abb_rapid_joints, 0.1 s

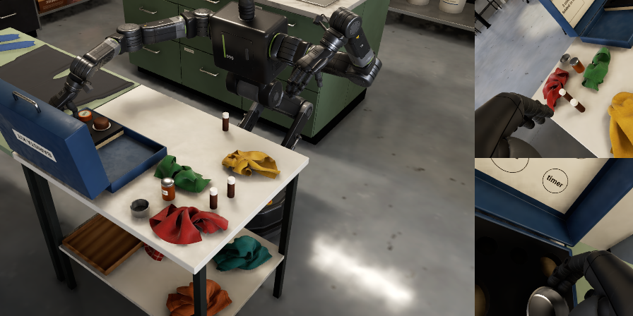R joints 98 27 -87 45 61 -64 46, 757 -310 54, 0 -1 -100, 93 -38 0, 64, tips 15 7 124, 24 86 125, 6 86 125, -10 40 66, -21 40 59. L joints 134 78 -76 85 104 -102 -11, 420 468 334, 0 0 -100, -90 43 0, 96, tips 15 12 123, 21 -106 124, 4 -106 125, -13 -107 122, -28 -104 102. Torso joints 180. Base. Camera 1586 1029 1044, -65 -45 -61, -58 81 3
T_ROB_R: MoveAbsJ [98.3,27.5,-86.5,45.1,61.4,-63.5,45.7], vmax, fine, tool0;
T_ROB_R: g_MoveTo 64.1;
T_ROB_R: Set_thumb [14.7,7.2,124.5];
T_ROB_R: Set_index [24.0,86.3,125.5];
T_ROB_R: Set_middle [6.1,86.3,125.2];
T_ROB_R: Set_ring [-10.0,40.5,65.8];
T_ROB_R: Set_little [-21.5,39.8,58.9];
T_ROB_L: MoveAbsJ [134.5,78.0,-76.5,84.8,103.9,-101.6,-10.7], vmax, fine, tool0;
T_ROB_L: g_MoveTo 96.0;
T_ROB_L: Set_thumb [15.1,12.0,123.1];
T_ROB_L: Set_index [21.1,-105.7,124.2];
T_ROB_L: Set_middle [4.0,-106.2,125.3];
T_ROB_L: Set_ring [-12.5,-106.9,121.5];
T_ROB_L: Set_little [-28.1,-104.4,102.2];
Set_torso [179.8];
Set_base [0.0,0.0,0.0];

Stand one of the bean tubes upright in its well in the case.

T_ROB_R: MoveAbsJ [99.9,27.4,-85.8,45.0,61.7,-65.4,44.7], vmax, fine, tool0;
T_ROB_R: g_MoveTo 64.5;
T_ROB_R: Set_thumb [14.8,7.3,124.5];
T_ROB_R: Set_index [24.0,86.5,125.5];
T_ROB_R: Set_middle [6.1,85.8,125.2];
T_ROB_R: Set_ring [-10.0,40.5,65.9];
T_ROB_R: Set_little [-20.8,39.3,59.5];
Set_base [-0.1,0.0,0.0];
